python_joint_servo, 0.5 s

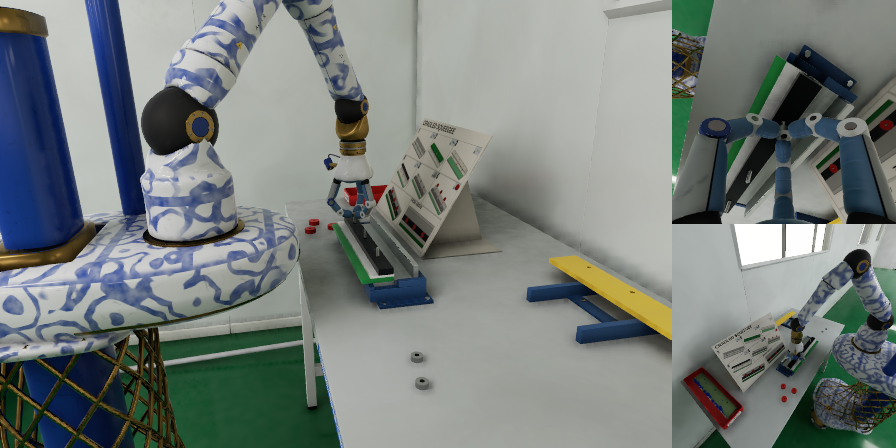R joints -38 36 3 113 -3 31 44, 385 277 79, 0 0 -100, 100 -1 0, 12, tips 0 -14 131, 12 7 131, -13 6 132. Torso joints 576. Base. Camera 165 -772 406, 16 94 -30, 98 -18 -4
arm.servo_j([-0.670, 0.625, 0.046, 1.968, -0.057, 0.548, 0.767])
arm.gripper.move(0.012)
arm.move_thumb(0.000, -0.014, 0.131)
arm.move_index(0.012, 0.007, 0.131)
arm.move_middle(-0.013, 0.006, 0.132)
torso.move(0.576)
base.move(0.000, 0.000, 0.000)

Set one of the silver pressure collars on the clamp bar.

arm.servo_j([-0.671, 0.647, 0.044, 1.969, -0.059, 0.524, 0.767])
arm.gripper.move(0.000)
arm.move_thumb(0.000, -0.009, 0.129)
arm.move_index(0.004, 0.003, 0.126)
arm.move_middle(-0.004, 0.003, 0.126)
